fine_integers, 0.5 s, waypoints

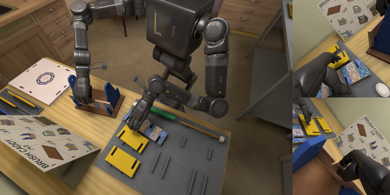R 541 -121 110, 7 -3 -100, 78 62 4, 2, tips 16 37 124, 21 55 126, 5 53 125, -13 49 121, -28 51 109. L 435 125 71, 3 -10 -99, -99 -11 -2, 96, tips 15 11 123, 21 -105 124, 4 -105 126, -13 -106 122, -28 -104 103. Base. Camera 637 382 720, -42 -39 -82, -67 74 -1
54067,-12099,10951,13322,27605,140,250,1578,3665,12380,2119,5545,12561,460,5285,12518,-1268,4901,12058,-2782,5132,10885,43524,12489,7137,22940,-20636,1380,9600,1531,1093,12299,2116,-10508,12445,373,-10522,12564,-1273,-10599,12168,-2790,-10378,10256,0,0,0

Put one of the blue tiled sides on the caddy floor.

54108,-12225,9672,13346,27582,61,0,1625,7396,10422,1898,2891,11198,491,4315,11984,-1163,4296,11747,-2774,5128,10886,43576,12476,7116,22939,-20640,1375,9600,1521,1098,12297,2102,-10424,12438,373,-10505,12566,-1202,-10621,12164,-2844,-10419,10206,12,-4,-1
